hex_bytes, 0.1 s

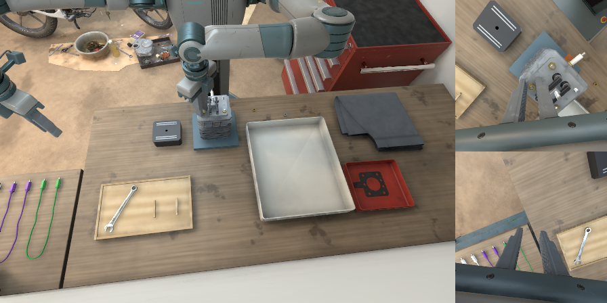R -513 587 354, 0 100 0, 91 0 -41, 33. L -74 628 464, 0 100 0, 53 0 85, 18. Base. Camera 813, 2 90 44, 100 -2 0

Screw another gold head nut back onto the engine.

800800800800800800BDB7F57F67FB8117FB559C9E800800800
